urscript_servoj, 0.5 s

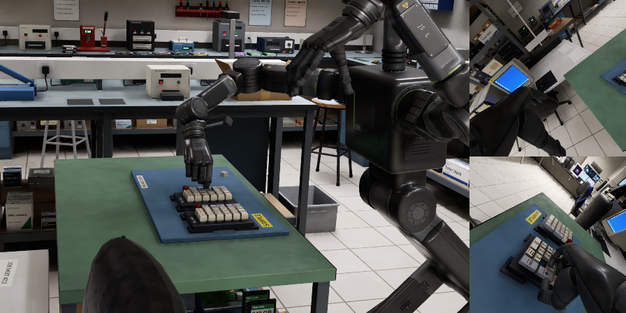R joints 97 39 -107 85 126 -52 -60, 506 -117 47, 0 -1 -100, 0 100 -1, 13, tips 18 27 106, 18 67 108, 7 44 66, -10 42 58, -22 40 53. L joints 123 72 -68 91 88 -105 18, 420 443 411, 0 0 -100, -100 0 0, 96, tips 15 12 123, 21 -106 124, 4 -106 125, -13 -107 122, -28 -104 102. Torso joints 254. Base. Camera 909 1575 589, -27 -93 -25, -96 27 4
servoj([1.6995, 0.6766, -1.8710, 1.4770, 2.2032, -0.9082, -1.0489]) # right
rq_move(220) # right
set_thumb([0.018, 0.027, 0.106]) # right
set_index([0.018, 0.067, 0.108]) # right
set_middle([0.007, 0.044, 0.066]) # right
set_ring([-0.010, 0.042, 0.058]) # right
set_little([-0.022, 0.040, 0.053]) # right
servoj([2.1495, 1.2525, -1.1787, 1.5826, 1.5286, -1.8304, 0.3171]) # left
rq_move(0) # left
set_thumb([0.015, 0.012, 0.123]) # left
set_index([0.021, -0.106, 0.124]) # left
set_middle([0.004, -0.106, 0.125]) # left
set_ring([-0.013, -0.107, 0.122]) # left
set_little([-0.028, -0.104, 0.102]) # left
set_torso([0.254])
set_base([0.000, 0.000, 0.0000])

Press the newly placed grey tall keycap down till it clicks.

servoj([1.7218, 0.6885, -1.8910, 1.4599, 2.1776, -0.9570, -1.0469]) # right
rq_move(217) # right
set_thumb([0.018, 0.026, 0.106]) # right
set_middle([0.006, 0.044, 0.073]) # right
set_ring([-0.010, 0.040, 0.065]) # right
set_little([-0.021, 0.040, 0.058]) # right
servoj([2.1499, 1.2518, -1.1788, 1.5808, 1.5282, -1.8305, 0.3161]) # left
set_base([0.000, 0.000, 0.0001])
